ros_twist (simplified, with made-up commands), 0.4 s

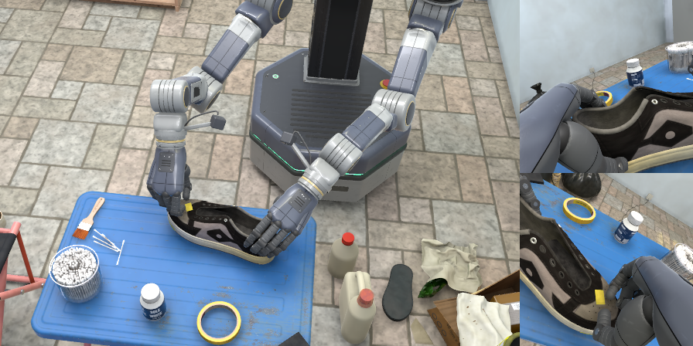R 658 -351 506, 2 16 -99, 99 -13 -1, 5, tips 17 32 107, 18 62 108, 6 43 74, -10 40 66, -21 39 60. L 720 -190 508, 18 -54 -82, -88 29 -39, 59, tips 16 -9 125, 21 -84 125, 4 -83 125, -12 -80 121, -28 -82 109. Camera 1400 -169 1518, -64 -2 -77, -7 100 3

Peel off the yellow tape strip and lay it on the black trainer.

right_twist: {linear: {x: -0.003, y: -0.019, z: 0.013}, angular: {x: -0.02, y: -0.11, z: -0.02}}
right_gripper: {position: 0.005}
right_thumb: {thumb_x: 0.000, thumb_y: 0.000, thumb_z: 0.000}
right_index: {index_x: 0.001, index_y: -0.003, index_z: -0.001}
right_middle: {middle_x: 0.000, middle_y: 0.000, middle_z: 0.000}
right_ring: {ring_x: 0.000, ring_y: 0.000, ring_z: 0.000}
right_little: {little_x: 0.000, little_y: 0.000, little_z: 0.000}
left_twist: {linear: {x: 0.000, y: 0.000, z: 0.000}, angular: {x: 0.00, y: 0.00, z: 0.00}}
left_gripper: {position: 0.045}
left_thumb: {thumb_x: 0.000, thumb_y: 0.000, thumb_z: 0.000}
left_index: {index_x: 0.000, index_y: 0.000, index_z: 0.000}
left_middle: {middle_x: 0.000, middle_y: 0.000, middle_z: 0.000}
left_ring: {ring_x: 0.000, ring_y: 0.000, ring_z: 0.000}
left_little: {little_x: 0.000, little_y: 0.000, little_z: 0.000}
